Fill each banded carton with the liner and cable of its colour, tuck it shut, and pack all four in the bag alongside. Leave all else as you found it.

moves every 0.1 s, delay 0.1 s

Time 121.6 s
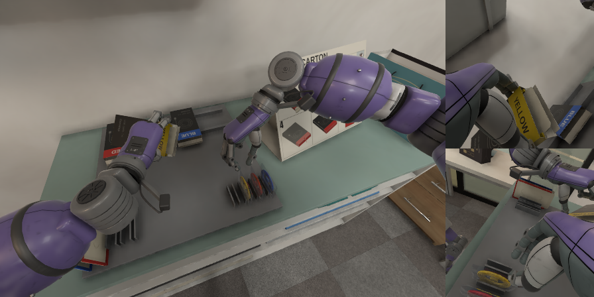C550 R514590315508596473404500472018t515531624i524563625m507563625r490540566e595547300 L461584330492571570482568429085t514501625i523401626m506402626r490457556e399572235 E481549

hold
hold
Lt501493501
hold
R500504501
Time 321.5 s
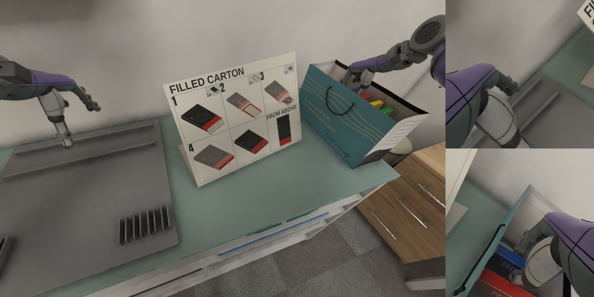C550 R606582380500600499466501594014t514532624i523561625m506561625r490543556e613535285 L426563323501600500506500400096t515512623i523396625m506393625r490460566e395557245 E481549

Rr500499505
R500498500t501497500i500502500m500502500r500497506
R500496500t501498500i500502500r500498507
R500490501r500499505
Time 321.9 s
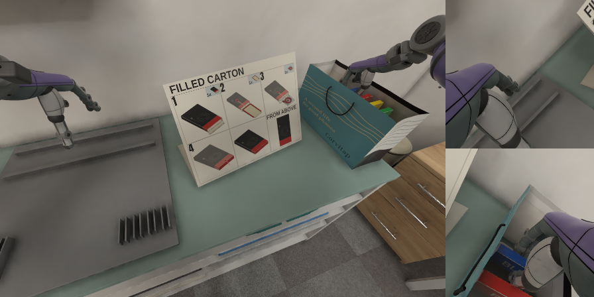C550 R606581380500600499466501594019t515530624i523563625m506563625r490541560e613535285 L426563323501600500506500400096t515512623i523396625m506393625r490460566e395557245 E481549

R500484501
R499475502r500500502e499490502
R499467501e498489504
R501460498
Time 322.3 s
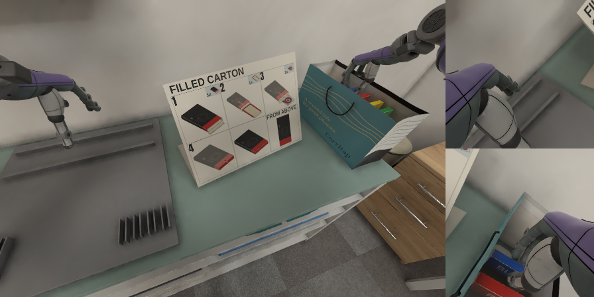C550 R606575380500600499466501594021t515529624i524565625m506565625r490540565e612532286 L426563323500600500506500400096t515512623i523396625m506393625r490460566e395557245 E481549

R503457493
R505459487
R506467483
R506475484
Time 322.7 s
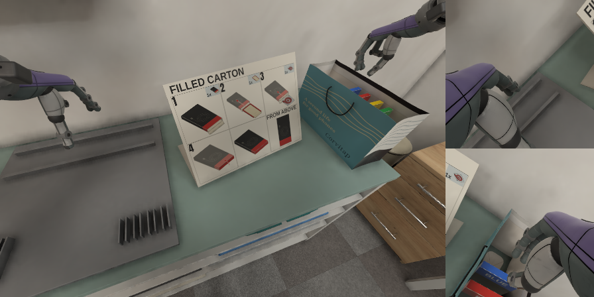C550 R607558377500600499467501594021t515528624i524565625m506565625r490540566e613529285 L426563323501600500506500400096t515512623i523396625m506393625r490460566e395557245 E481549

R505485487
R503492491
hold
hold
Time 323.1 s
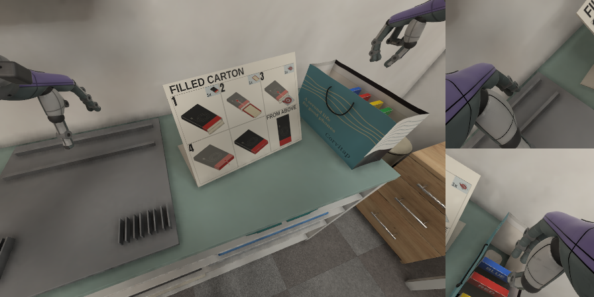C550 R609550372500600499467501594021t515528624i524565625m506565625r490540566e615527281 L426563323501600500506500400096t515512623i523396625m506393625r490460566e395557245 E481549

hold
hold
hold
hold
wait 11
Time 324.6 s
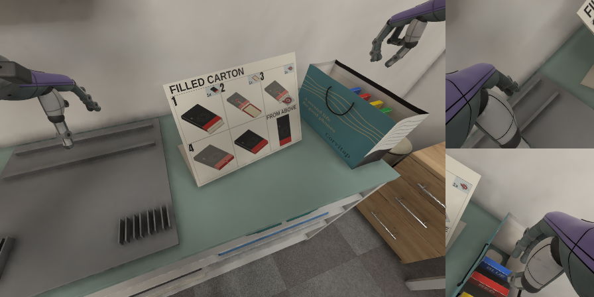C550 R609550372500600499466501594021t515528624i524565625m506565625r490540566e615527281 L426563323501600500506500400096t515512623i523396625m506393625r490460566e395557245 E481549

hold
hold
hold
hold
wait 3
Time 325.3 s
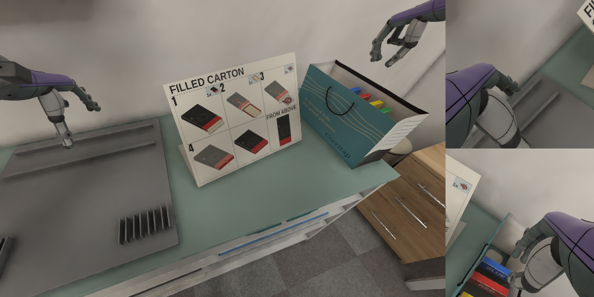C550 R609550372500600499466501594021t515528624i524565625m506565625r490540566e615527281 L426563323501600500506500400096t515512623i523396625m506393625r490460566e395557245 E481549

hold
hold
hold
hold
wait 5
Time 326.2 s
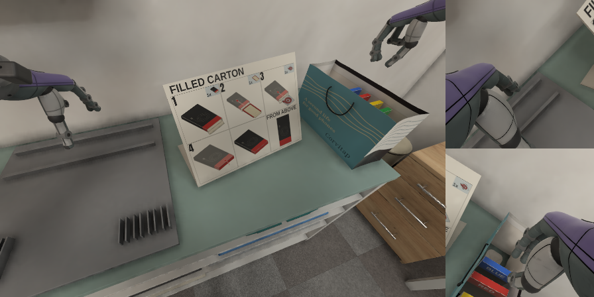C550 R609550372500600499466501594021t515528624i524565625m506565625r490540566e615527281 L426563323501600500506500400096t515512623i523396625m506393625r490460566e395557245 E481549

hold
hold
hold
hold
hold
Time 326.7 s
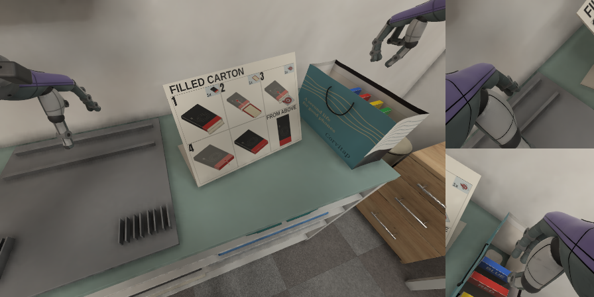C550 R609550372500600499466501594021t515528624i524565625m506565625r490540566e615527281 L426563323501600500506500400096t515512623i523396625m506393625r490460566e395557245 E481549

hold
hold
hold
hold
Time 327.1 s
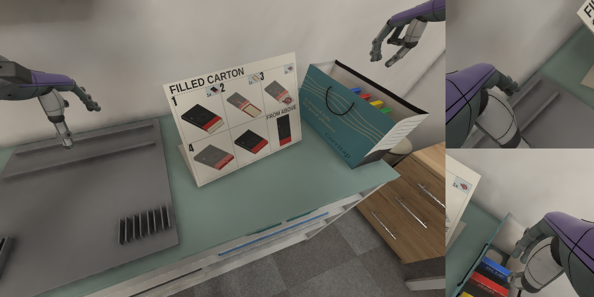C550 R609550372500600499466501594021t515528624i524565625m506565625r490540566e615527281 L426563323501600500506500400096t515512623i523396625m506393625r490460566e395557245 E481549

hold
hold
hold
hold
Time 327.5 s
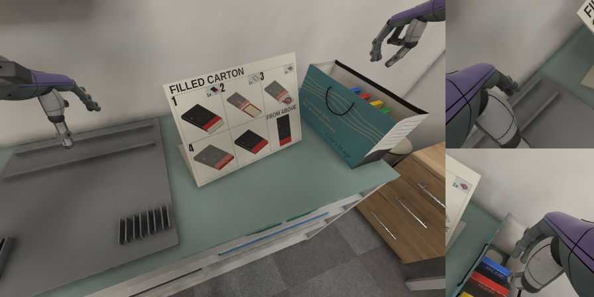C550 R609550372500600499466501594021t515528624i524565625m506565625r490540566e615527281 L426563323501600500506500400096t515512623i523396625m506393625r490460566e395557245 E481549

done
